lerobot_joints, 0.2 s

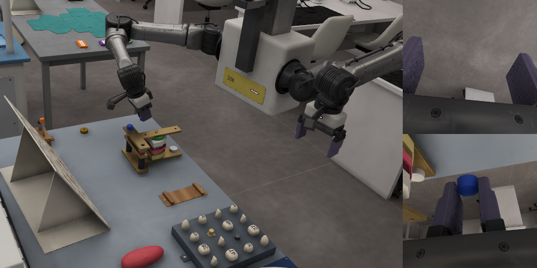R joints 91 46 -101 115 -72 85 -102, 402 -179 123, -37 7 -93, -19 -98 0, 21. L joints 13 132 -13 117 128 -76 13, 333 474 346, 0 0 -100, 0 -100 0, 94. Torso joints 340. Base. Camera 1303 960 948, -62 -58 -52, -73 67 13
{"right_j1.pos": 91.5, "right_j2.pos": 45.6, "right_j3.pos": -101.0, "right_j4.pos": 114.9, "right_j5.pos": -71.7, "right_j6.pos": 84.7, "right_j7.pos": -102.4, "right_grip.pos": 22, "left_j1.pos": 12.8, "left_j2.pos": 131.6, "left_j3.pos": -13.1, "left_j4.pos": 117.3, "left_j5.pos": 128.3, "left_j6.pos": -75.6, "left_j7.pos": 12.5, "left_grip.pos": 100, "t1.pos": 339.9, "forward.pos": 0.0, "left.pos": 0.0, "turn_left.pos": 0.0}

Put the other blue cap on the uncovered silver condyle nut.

{"right_j1.pos": 93.6, "right_j2.pos": 38.1, "right_j3.pos": -99.9, "right_j4.pos": 107.9, "right_j5.pos": -68.2, "right_j6.pos": 85.3, "right_j7.pos": -101.7, "right_grip.pos": 0, "left_j1.pos": 13.0, "left_j2.pos": 131.9, "left_j3.pos": -12.8, "left_j4.pos": 116.8, "left_j5.pos": 128.9, "left_j6.pos": -76.2, "left_j7.pos": 12.2, "left_grip.pos": 100, "t1.pos": 334.9, "forward.pos": 0.0, "left.pos": -0.2, "turn_left.pos": 0.0}
